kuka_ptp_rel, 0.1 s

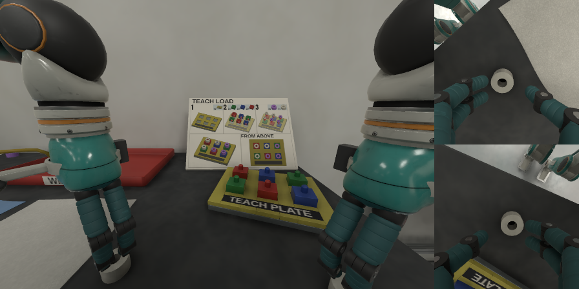R joints 101 62 -99 127 -91 66 144, 344 -149 56, 0 1 -100, -51 86 1, 47, tips 0 -32 146, 12 31 147, -12 31 147. L joints 99 67 -97 127 -90 68 135, 349 177 57, -1 0 -100, 56 83 -1, 46, tips 0 32 146, 12 -31 147, -12 -31 147. Torso joints 480. Base. Head 5 15. Camera 201 8 234, 96 8 -26, 9 -100 0

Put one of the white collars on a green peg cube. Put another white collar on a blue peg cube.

R: PTP_REL {A1 0.37, A2 -0.42, A3 -0.75, A4 0.00, A5 -0.23, A6 -0.54, A7 0.22}
R: GRIP(47.1)
L: PTP_REL {A1 -0.07, A2 -0.23, A3 -0.06, A4 0.04, A5 -0.20, A6 -0.05, A7 0.13}
L: GRIP(46.9)
